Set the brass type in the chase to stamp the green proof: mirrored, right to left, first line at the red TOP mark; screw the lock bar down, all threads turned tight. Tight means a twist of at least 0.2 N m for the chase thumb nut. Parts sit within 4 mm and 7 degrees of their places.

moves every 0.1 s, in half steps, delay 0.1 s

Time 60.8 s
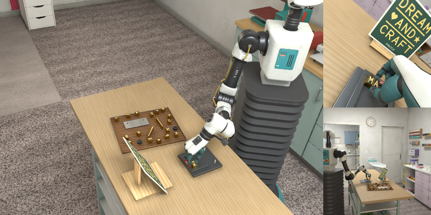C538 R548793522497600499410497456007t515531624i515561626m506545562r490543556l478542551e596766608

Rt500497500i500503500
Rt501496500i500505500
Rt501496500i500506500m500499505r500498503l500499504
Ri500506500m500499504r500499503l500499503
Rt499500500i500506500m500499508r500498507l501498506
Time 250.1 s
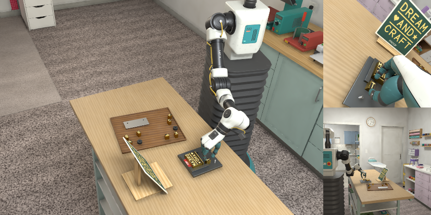C538 R566787527499600499411498455016t515525624i515568625m507544567r490541560l478540554e589750619

R466484579500464500500m500501503r500501503
R459496593500456500500m500500502r500500502l500500502
R458504602502454498500m500500502r500500502
R456504604502452498500l500500502
R457504598500452500500m500500502r500500502
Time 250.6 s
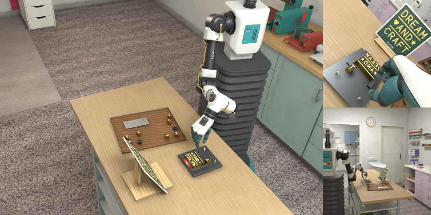C538 R558783546499600499429499429018t515524624i515570625m506545572r490541565l478540557e573762640

R459504593500454500500
R468502581502462498500m500499501l501500501
R480500556502472498500m500499501
R492500529500484498500
R499500510l500499501
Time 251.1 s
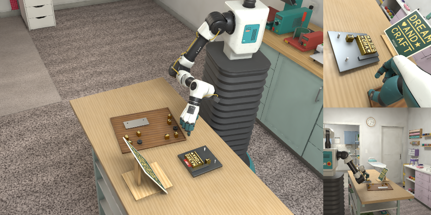C538 R548784568500600499459499409017t515524624i515570625m506544574r490541566l479540559e538755666

hold
hold
hold
hold
hold
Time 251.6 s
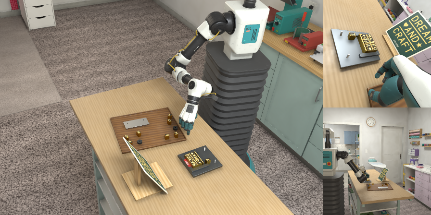C538 R548785569501600499462500408017t515524624i515570625m506543574r490541567l478539560e534752668

hold
R502498498
hold
R502498500
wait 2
R502498500 B499500499
B494501490
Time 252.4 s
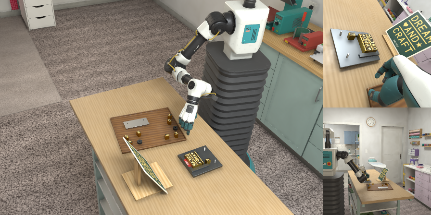C538 R548785569501600499462500408017t515524624i515570625m506543574r490541567l478539560e534752668

B485503474
B475505456
B467506443
B464507438
R502496504500500500500 B466506441
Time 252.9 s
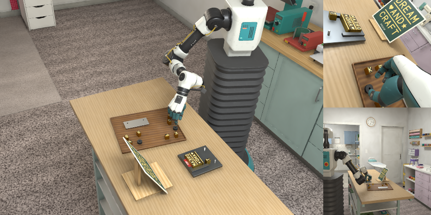C538 R532785593500600499449500414017t515524624i515570625m506543574r490541567l478539560e532752689

B471505450
B480504464
B491502483
hold
hold
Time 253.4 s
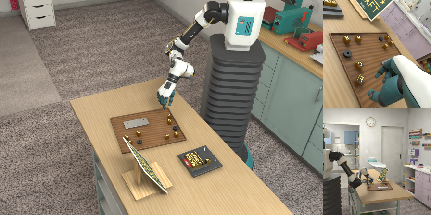C538 R521785618500600499438500421017t515524624i515570625m506543574r490541567l478539560e535753716

R500498500
hold
hold
hold
hold
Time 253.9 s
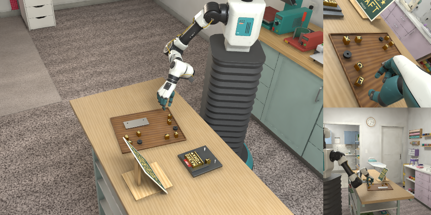C538 R521785617500600499438500421017t515524624i515570625m506543574r490541567l478539560e534752716

hold
hold
hold
R508504493
R513512487
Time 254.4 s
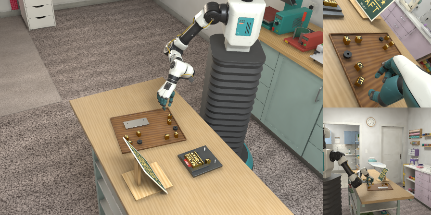C538 R521785617500600500438500421017t515524624i515570625m506543574r490541567l478539560e534752716

R520524478500498500500
R524532474
R520536478
R513532489
R506524498
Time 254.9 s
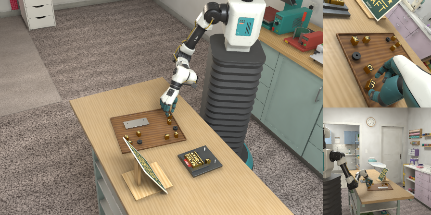C538 R525793612501600500439500421017t515524624i515570625m506543574r490541567l478539560e546760711

R502514500
R502506502
hold
R502498500
Rt500504500i500495500
hold
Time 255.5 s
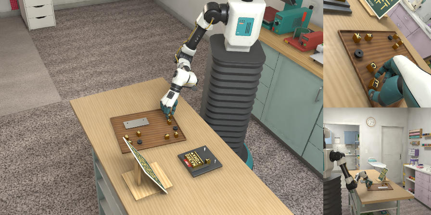C538 R526796612501600500439500421017t515524624i515570625m506543574r490541567l478539560e549762711

Ri500495500
Rt500504500i500495500
Ri500495500
Rt500503500i501494500
Rt500505499i501493498r500500499
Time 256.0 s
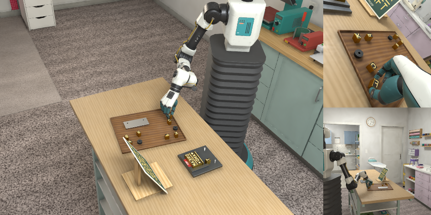C538 R525796612501600499439500421010t515529624i515564626m506543574r490541567l478539560e549762711

Rt501515495i502484494m500500497r500500497l500501498
Rt502526490i504475488l501500497
Rt503528489i505474488m500500497r500500497l501501497
Rt503528489i504474488m500500497r500500497l501501498
Ri501474488m500500497r500500497l501500498
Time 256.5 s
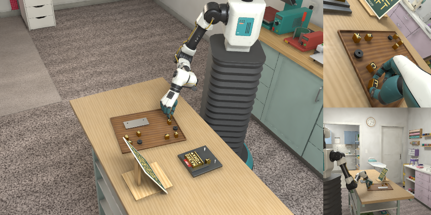C538 R525796612501600500439500421007t514530624i519561625m506543571r490540564l479539557e549762711

Rt506528489m500500497r500500497l500500498
Rm500500497r500500497l500500498
hold
Rm500500497r500501497l500501498
R502490500
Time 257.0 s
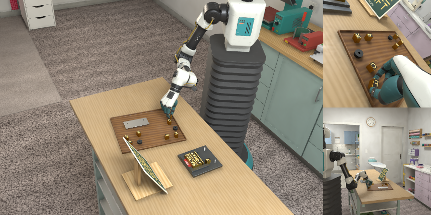C538 R525796612501600500439500421007t515530624i517561625m506544567r490540559l479540554e549762711

R502480500m500500497l500501498
R502460498m500501498r499501498l500501498
R504440496500502502500
R504434480500512502500
R508448453500528500500
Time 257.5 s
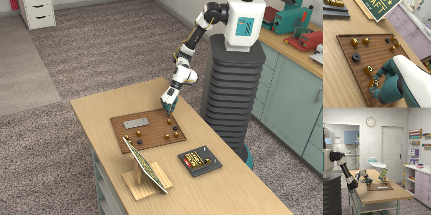C538 R526789612500600499439500421007t515530624i517561625m506544563r490542556l478542551e546761710

R514466423500546500500
R520484398502560500500t506528489m500501499r500501500
R524494388502564500500
R524496390502564500500
R519494408500556500500
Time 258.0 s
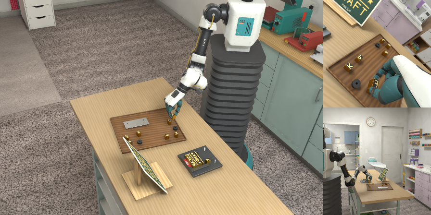C538 R528782592501600499412500452008t516530624i517561625m506545563r490542556l478542551e567762678

R515494435500540502500
R509494463500524502500
hold
hold
R502498502498500500500
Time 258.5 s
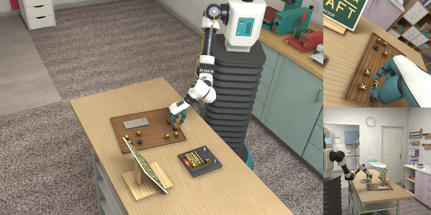C538 R531781577500600500402500482008t517530624i517561625m506546562r490543556l478542551e576753658

hold
hold
hold
hold
R502494504
hold
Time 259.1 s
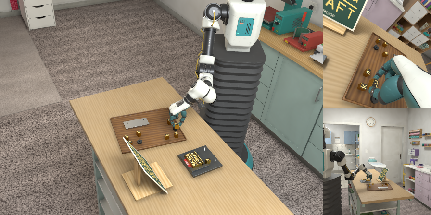C538 R531782577500600499402500482008t517530624i517561625m506546562r490543556l478542551e576753658

R502496504
hold
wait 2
B502499504
B507498516
R502496500 B515496534
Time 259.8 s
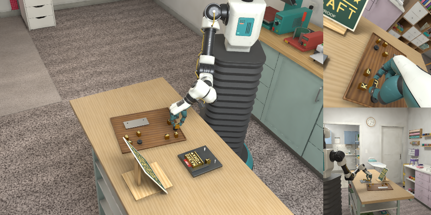C538 R532781576500600499402500481008t517530624i517561625m506546562r490543556l478542551e576753658

B522494550
B527492559
B528492562
B525493556
B520494544
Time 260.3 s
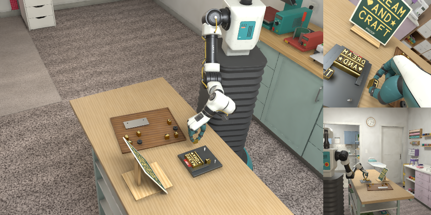C538 R555782547501600500407500462008t517530624i517561625m506546562r490543556l478542551e582753638

B512496527
hold
hold
hold
Rt505528489i503475489
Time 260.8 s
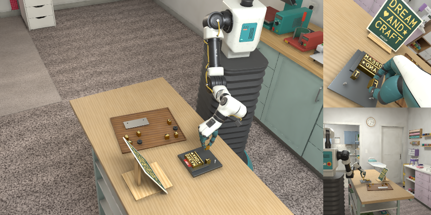C538 R565781539500600499410500456008t517530624i517561625m506546562r490543556l478542551e586753629

hold
hold
hold
hold
hold
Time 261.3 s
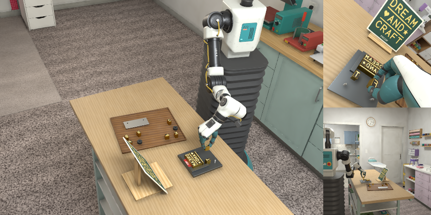C538 R565782539500600499410500456008t519530624i517561625m506546562r490543556l478542551e586753628

Rt501528489
R502496500
R501504490500498502500
R498510478498496502500
R498518474498494502500
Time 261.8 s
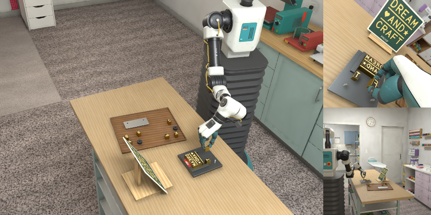C538 R565782537500600500410500456008t519530624i517561625m506546562r490543556l478542551e586753628

R498522478498494502500
R501530488
R500534496
R500528500t500528489i504474489
R500518498
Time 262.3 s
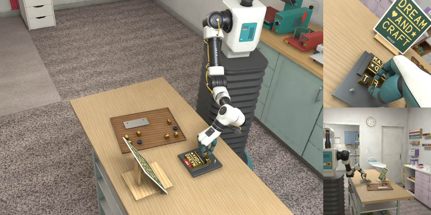C538 R564791533499600499412498453008t519530624i516561625m506546562r490543556l478542551e586751626

R500508494
R499500492
R502496494
R504496496
R504496498
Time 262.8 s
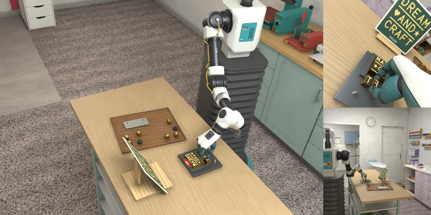C538 R564793531499600499412498453007t518531624i515561625m507545562r490543556l478542551e586750625

hold
hold
Rt500527489i505473488
hold
Rt500515495i503484495
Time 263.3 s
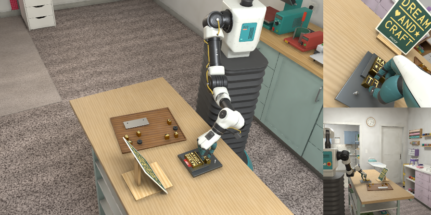C538 R564793531499600499412498453007t517531624i516562625m507545562r490543556l478542551e587750624

Rt501501500i499498500
Rt502498500i499502500
Rt502496500i499503499
Rt501496499i500504499
Rt500497500
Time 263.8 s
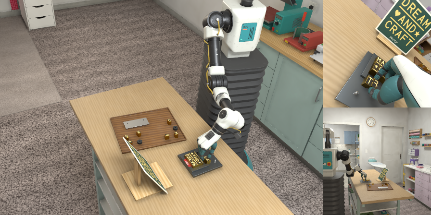C538 R564793531499600499412498453012t517528624i515564625m507545562r490543556l478542551e587750624

hold
Ri499503500
R500492502i499504501
R500482502
R496464504t498503500i501500500m500498512r500498510l501497509
R488448507500496500500t498509498i501491498m500498510r500498508l501497507
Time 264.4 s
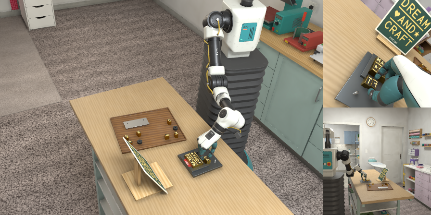C538 R564792531499600499412498453016t517525624i515567625m506545562r490543556l478542551e587749624

R471446512500492500500t499516496i502484495m500499505r500499504l501499504
R442462522500484500500t499499500i499501500m500500504r500500503l500500503
R416482530502478500500i499507502m500500502r500500502l500500502
R396496534502474500500r500500502l500500502
R390500534500472500500t500496501m500500501r500500501
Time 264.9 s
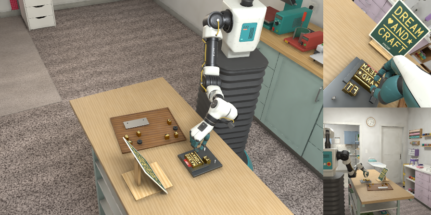C538 R553782534499600499417498444007t515531623i515563624m507543573r490541565l479539559e576753628

R390502536500472500500
R391500538500470500500
R392500536500470500500
R390500536500470500500
R392500536500472500500
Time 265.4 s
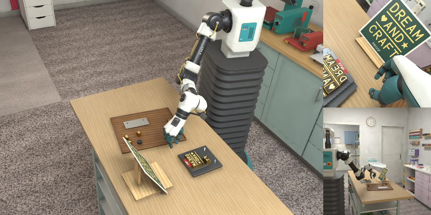C538 R524783543499600499434499424013t515527624i515566625m507543574r490541566l479539559e545752641

R392500536500472498500
R392502536500472498500
R392502536500472500500
R390502536500472500500
R390500536500472500500
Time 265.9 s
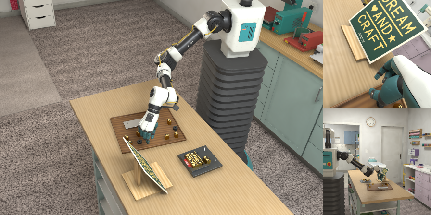C538 R496785552500600500456500410013t515527624i515566625m507543574r490541566l479539559e517734655

R396500534498472500500
R412498529498476500500
R438498523500484500500
R465498515500490500500
hold
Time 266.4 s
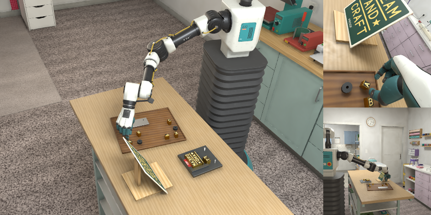C538 R471785559500600499476499403013t515527624i515566625m507543574r490541566l479539559e508720656

hold
hold
hold
hold
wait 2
R510502499
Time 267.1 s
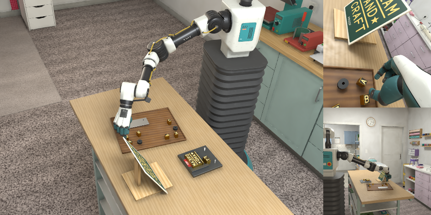C538 R469785560500600499478499402013t515527624i515566625m507543574r490541566l479539559e508720655

R518510497
R523524492
R523532490
R519536493
R512530497
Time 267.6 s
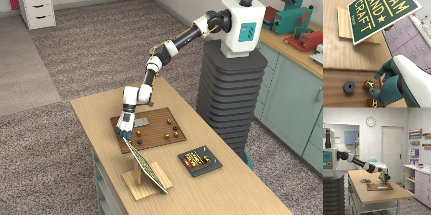C538 R473791558500600499478499402013t515527624i515566625m507543574r490541566l479539559e512725653

R506520502500502500500
R502510504
R502502504
hold
hold
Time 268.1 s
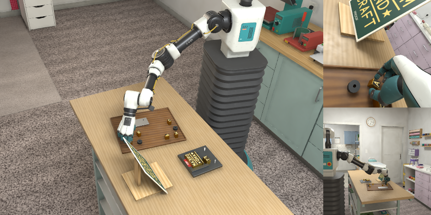C538 R473796558500600499477500403013t515527624i515566625m507543574r490541566l479539559e515730651

Rt500505500i500495500
hold
Ri501494500
Rt500504500i501494500
Rt500504500i501494500
Rt500499500i500498499
